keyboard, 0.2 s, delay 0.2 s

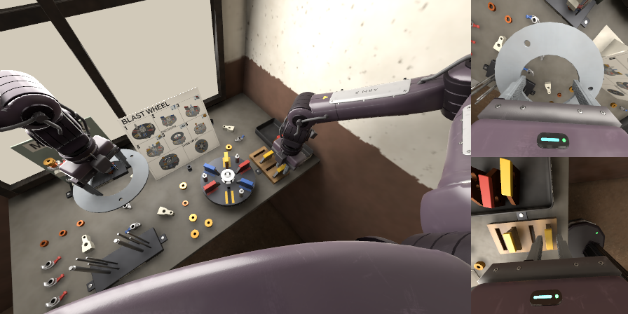R 180 620 373, 1 100 0, 58 0 -82, 27. L -356 488 260, 0 100 0, 41 0 91, 96. Base. Camera 1477, 0 83 56, 100 0 0

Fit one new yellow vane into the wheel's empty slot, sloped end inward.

L> z14
